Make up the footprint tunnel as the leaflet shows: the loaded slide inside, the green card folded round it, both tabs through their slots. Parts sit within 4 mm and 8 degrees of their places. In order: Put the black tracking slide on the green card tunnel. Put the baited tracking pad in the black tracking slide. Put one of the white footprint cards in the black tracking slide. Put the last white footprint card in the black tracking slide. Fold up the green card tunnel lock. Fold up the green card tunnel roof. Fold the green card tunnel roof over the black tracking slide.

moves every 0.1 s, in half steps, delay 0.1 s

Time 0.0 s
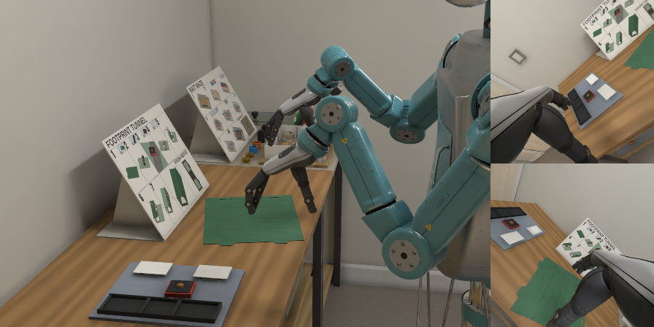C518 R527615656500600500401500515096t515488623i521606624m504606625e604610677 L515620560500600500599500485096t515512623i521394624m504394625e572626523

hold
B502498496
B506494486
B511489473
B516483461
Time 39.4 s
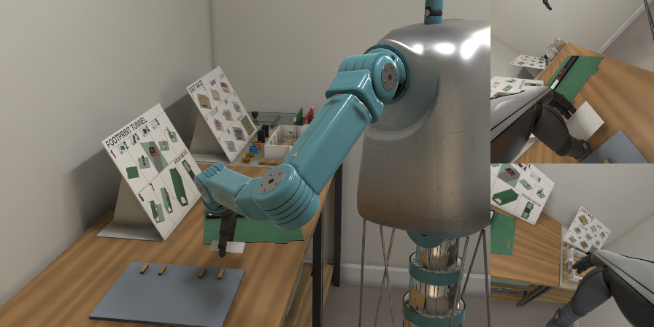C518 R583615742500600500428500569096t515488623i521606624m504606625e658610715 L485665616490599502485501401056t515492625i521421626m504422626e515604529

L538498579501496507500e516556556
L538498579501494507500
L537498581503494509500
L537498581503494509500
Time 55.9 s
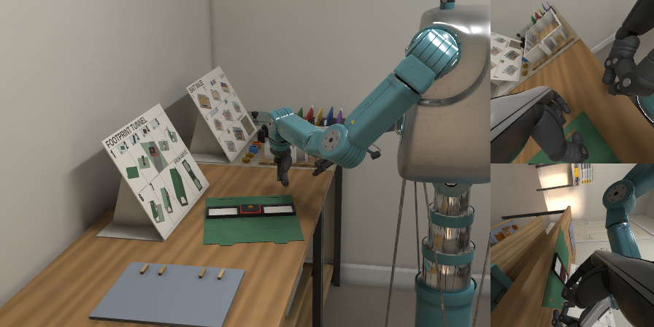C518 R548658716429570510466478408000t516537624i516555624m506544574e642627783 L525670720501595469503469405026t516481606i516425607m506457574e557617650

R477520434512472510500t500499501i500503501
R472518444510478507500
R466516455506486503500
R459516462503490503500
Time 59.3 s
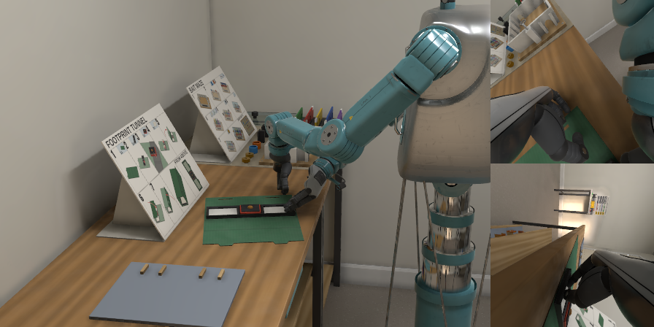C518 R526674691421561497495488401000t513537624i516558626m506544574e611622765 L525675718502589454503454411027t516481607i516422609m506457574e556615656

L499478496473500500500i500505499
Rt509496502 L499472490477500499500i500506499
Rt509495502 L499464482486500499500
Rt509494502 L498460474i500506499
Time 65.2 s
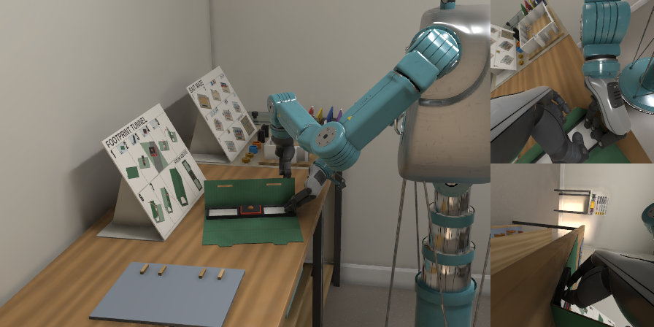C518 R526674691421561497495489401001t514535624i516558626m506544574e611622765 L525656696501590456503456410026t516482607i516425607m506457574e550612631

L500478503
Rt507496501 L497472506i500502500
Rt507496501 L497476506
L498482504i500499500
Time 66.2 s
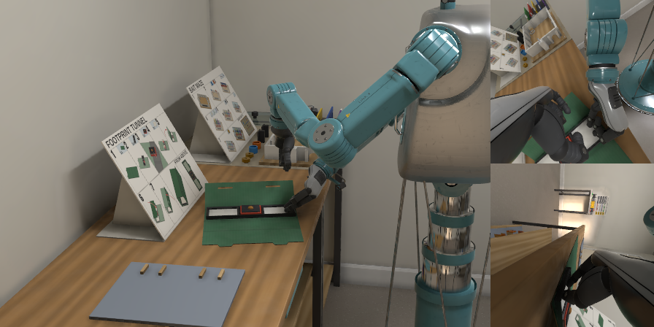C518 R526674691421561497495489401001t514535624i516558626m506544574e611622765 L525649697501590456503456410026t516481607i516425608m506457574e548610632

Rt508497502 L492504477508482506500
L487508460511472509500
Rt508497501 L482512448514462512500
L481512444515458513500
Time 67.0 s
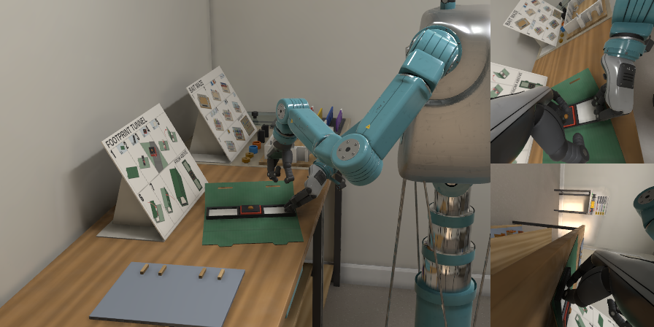C518 R526673691421561497495489401000t514536625i516558626m506544574e611622765 L520653679503597475551477417028t516483607i516423608m506457574e559613609

L487518442514458512500
Rt508498500 L489520442512456510500
L494522440511456509500
R500512506500500497500 L495524439510456507500
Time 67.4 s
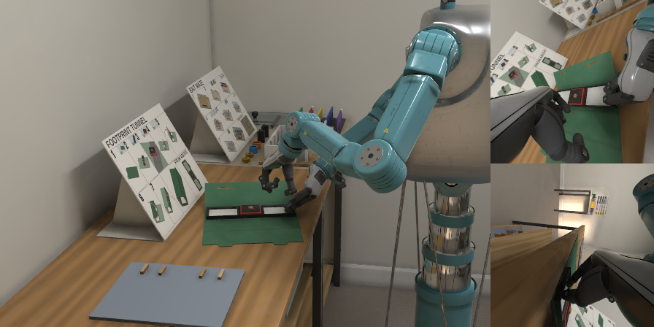C518 R526673691421561497495489401000t514536624i516558626m506544574e611622765 L517657667502599486576489436028t516483607i516423608m506457574e570613597

L498526436508454506500
L501528436507454504500
Rt508497501 L502530438507454504500
L502530438507454504500
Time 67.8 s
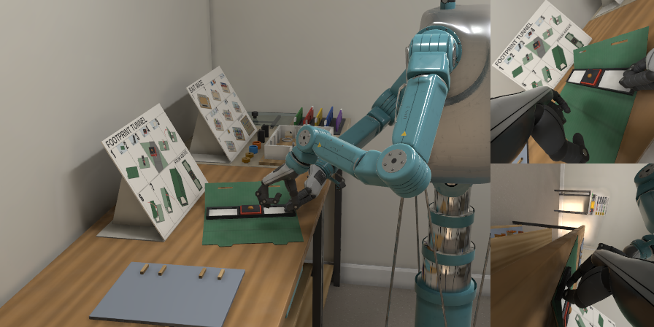C518 R526674691421561497495489401000t514536624i516558626m506544574e611622765 L517662654502600494593496465028t516483607i516423608m506457574e581613590

L502530438506454503500
L502530443506458503500
L500528453506464503500
L501524472501478501500
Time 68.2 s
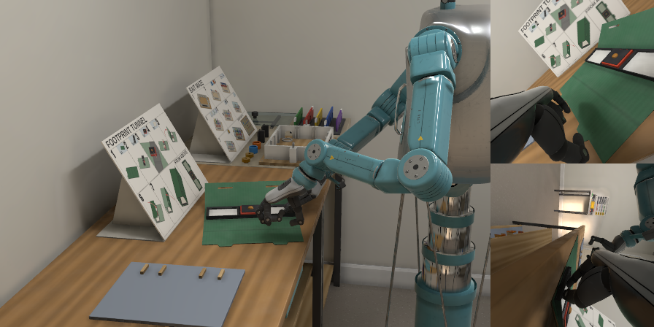C518 R526674691421561497496489401000t514536624i516558626m506544574e610622765 L518669642500600499600500496028t516483607i516423608m506457574e592615588

L500520489500492500500
L499512499
hold
hold
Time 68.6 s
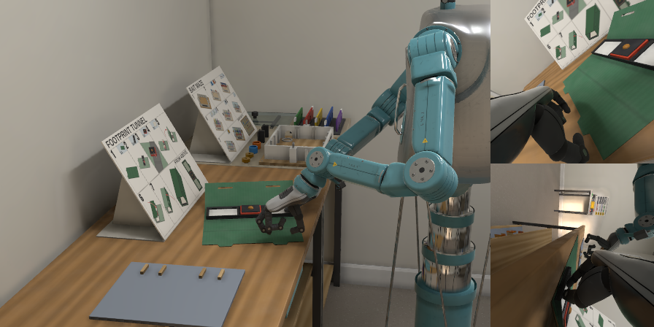C518 R526674691421561497495489401000t514536624i516558626m506544574e611622765 L518672639500600500600500503028t516483607i516423608m506457574e595617589

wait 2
Rt509496502 L499512501
L499522501
L500532503
L500534503
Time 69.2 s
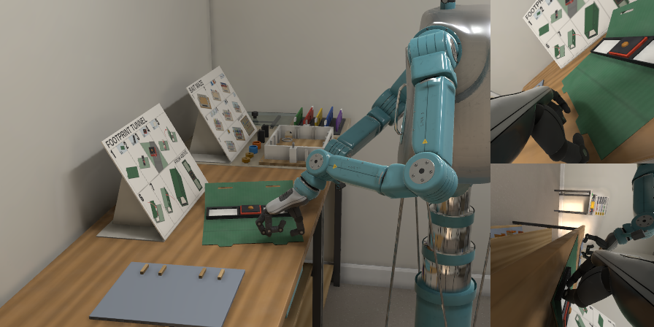C518 R526673691421561497496489401000t514536624i516558626m506544574e611622765 L518674639500600500600500503028t516483607i516423608m506457574e595618590

L499528501
L497518500
L500510500
Lt501496499i500503500
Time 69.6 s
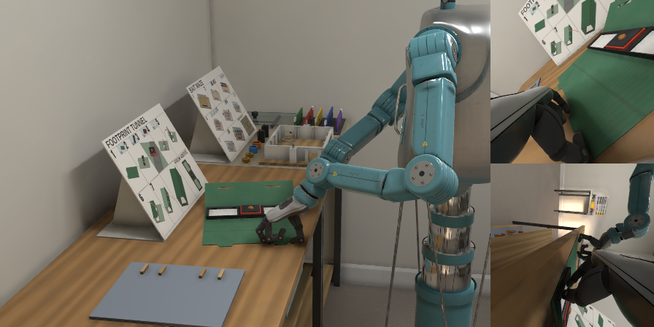C518 R526673691421561497496489401000t514536625i516558626m506544574e611622765 L518679640500600500600500503028t516483607i516423607m506457574e596620592

Rt508496501 Lt502491499i501508500
L499510499t502487500i501512501
Rt508496500 Li501511501
Lt501495501i500500501
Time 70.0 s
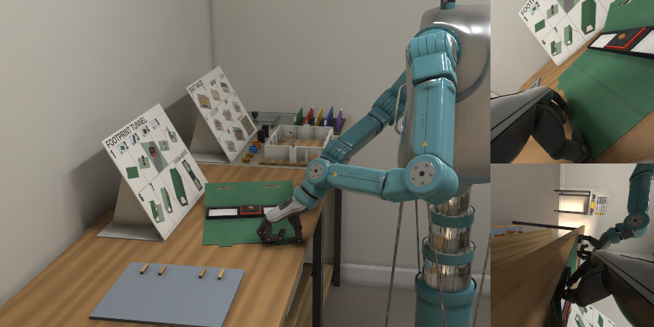C518 R526673691421561497496489401000t514536625i516558626m506544574e611622765 L517679640499600500600501503019t516477606i517429607m506457574e596620592

R500512503 Lt500501499i500502499m500500499
Lt500499498i501505497m500500497
Lt500497498i501507497
Lm500500497
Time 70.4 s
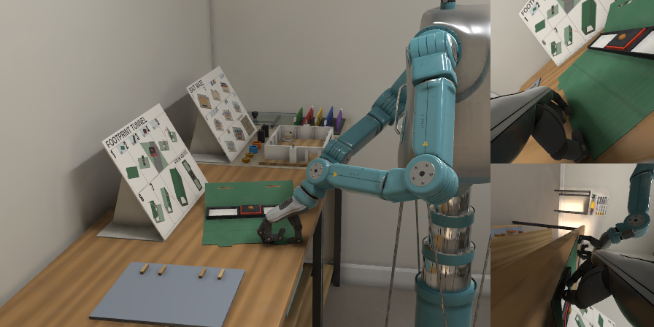C518 R526674691421561497496489401000t514535624i516558626m506544574e610622765 L517679640499600500600501502020t516478606i517430607m506457573e596620592

Lt500494498i501508498m500500497
Rt509497502 Lm500500497
hold
Lm500500497
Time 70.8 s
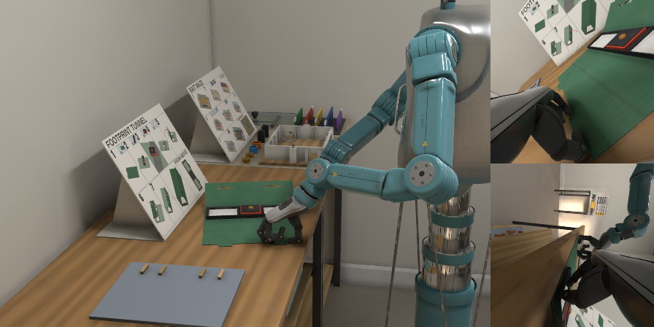C518 R526673691421561497496489401000t514535624i516558626m506544574e610622765 L517679640499600500600501503019t516478606i517430607m506457569e596620592

hold
hold
L503502500m500500497
L503496500
L501482501
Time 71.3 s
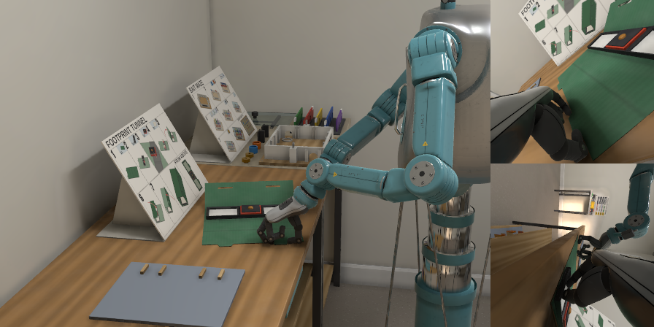C518 R526673691421561497496489401000t514536625i516558626m506544574e611622765 L518679640500600500600500503019t516477606i517430607m506457565e596620592

Rt509497500 L500470506m500499498
L500464508t501494499i501508498
L497460508t501496500i501504500m500499499e485490490
Rt509497501 L498456513t501502502i500499503m500501511
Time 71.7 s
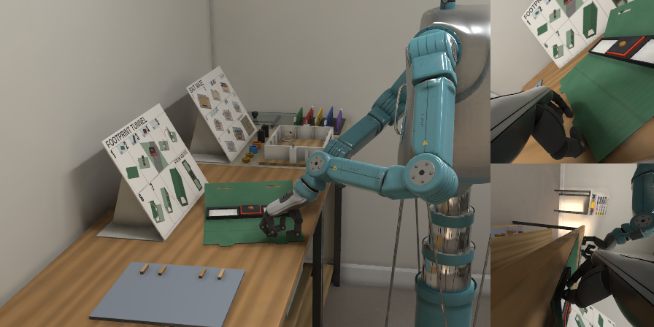C518 R526673691421561497495489401000t514536624i516558626m506544574e611622765 L518674641500600500600500503010t516472604i518438605m506456563e596619591

L500464511t501499502i500499503m500501512
Lt500501501i499499501
L499498501t500497499i500504498m500499501
Lt500498500i499500500m500500501
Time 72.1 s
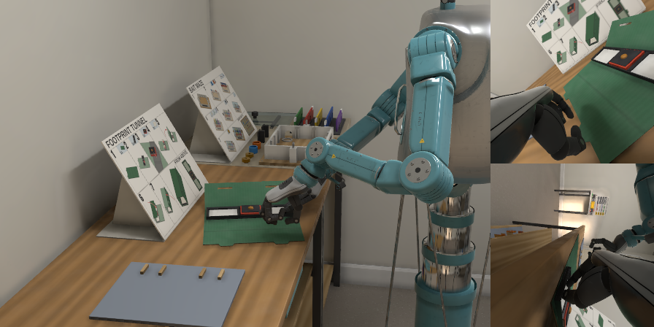C518 R526673691421561497496489401000t514536624i516558626m506544574e610622765 L518667642500600500600500503008t517471606i518438608m506457574e593617590

R500500500500500500500 Lt500498499i500501499m499500500
Rt509498501 L500500500t500496499i500503499m500500498
Lt501494498i501506498m500500497
R501506501 Lm500500497
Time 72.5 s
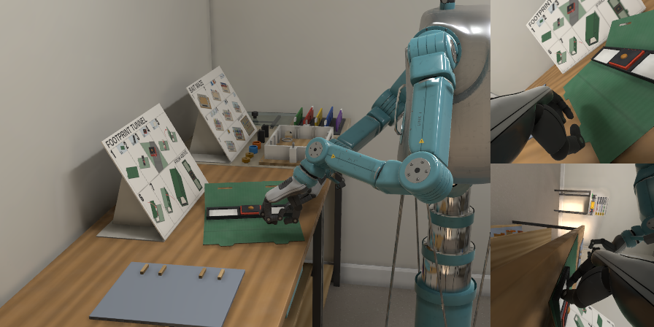C518 R526673691420560497496489401001t517535624i516558626m506544574e611622766 L518667642500600500600500503005t518468605i518440607m506457573e593617590

Rt505499501 Lt501495499m500500497
Lt499507502i498491502m500500502
R503508506500502494500t504500500 L500498500t499513502i498485502m500500502
R503512509 L499502496t498518502i498484502m500499503
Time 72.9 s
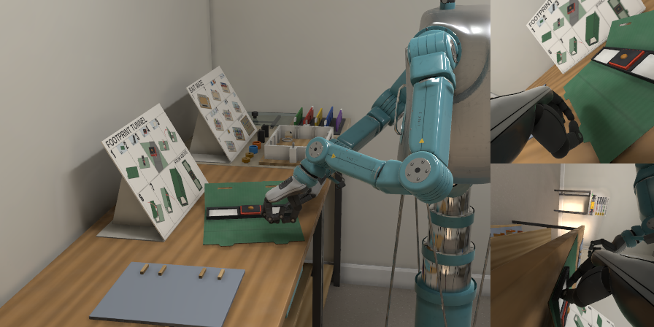C518 R526673691420560496496489401001t517535625i516558626m506544574e610622766 L518667642500600500600500503000t518464605i519443606m506457570e593617590

R503520506 L499516484t498514501i498486500m500500502
R503522503t504498501 L499528482t498509501m500500502
R501520504 L499528487500502500500t499504500
L497520497i500499500
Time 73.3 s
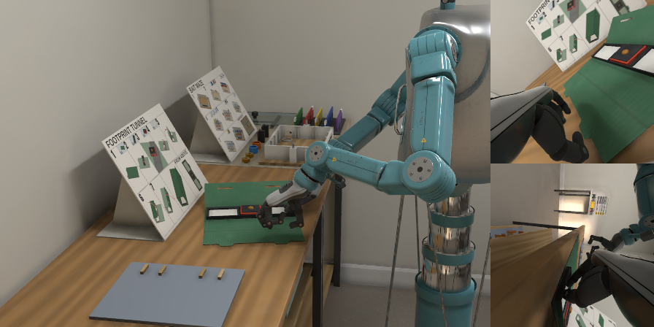C518 R526674691421561497495489401000t512537624i516558626m506544574e611622765 L518670640500600500600500502028t516483607i516423607m506457574e595617589

Rt508497501
Ri500499500
Rt509496501
hold
hold
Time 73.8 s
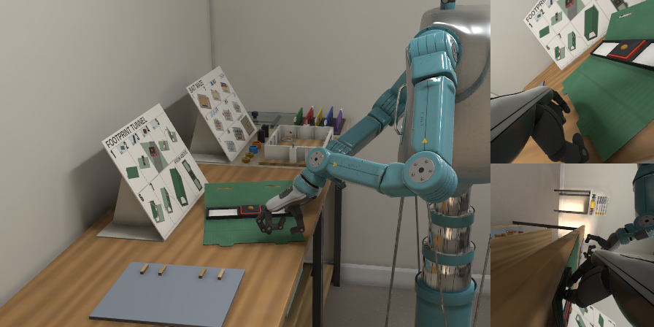C518 R526674691421561497495488401000t512537624i516558626m506544574e611622765 L518672640500600500600500502029t516483607i516423607m506457574e595617589

L499512499
L500524497500498500500
Rt510496501 L501532499
Ri500500499 L501534499
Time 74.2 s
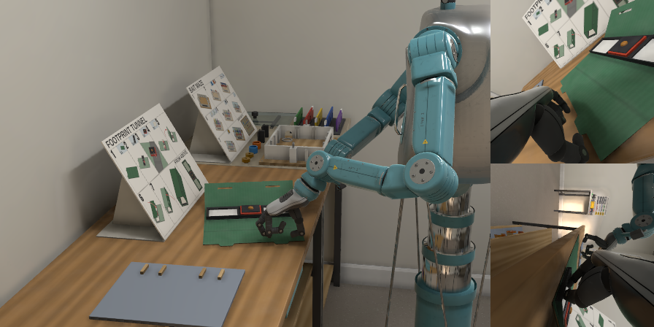C518 R526674691421561497495488401000t512537624i516558626m506544574e611622765 L518675639500600500600500502029t516483607i516423607m506457574e596618590

L500528497
L499520499
Rt511496502 L499510501
Rt505500501i500498500 Lt501495500i500505500
